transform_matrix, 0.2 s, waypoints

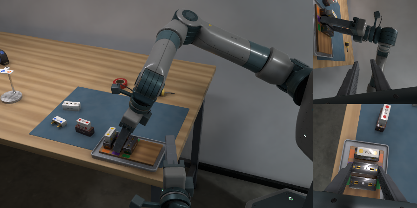R 714 -264 34, 30 -25 -92, -65 -76 -1, 65. L 638 -49 170, -34 -94 0, 0 0 100, 31. Camera 909 549 761, -30 -76 -57, -93 36 0
right matrix: 0.700 -0.650 0.295 0.714 -0.602 -0.760 -0.246 -0.264 0.384 -0.006 -0.923 0.034; gripper: 0.065
left matrix: 0.940 -0.001 -0.342 0.638 -0.342 0.004 -0.940 -0.049 0.002 1.000 0.004 0.170; gripper: 0.031

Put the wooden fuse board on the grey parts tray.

right matrix: 0.699 -0.650 0.298 0.713 -0.602 -0.760 -0.247 -0.264 0.387 -0.006 -0.922 0.032; gripper: 0.055
left matrix: 0.940 -0.001 -0.342 0.638 -0.342 0.004 -0.940 -0.048 0.003 1.000 0.003 0.170
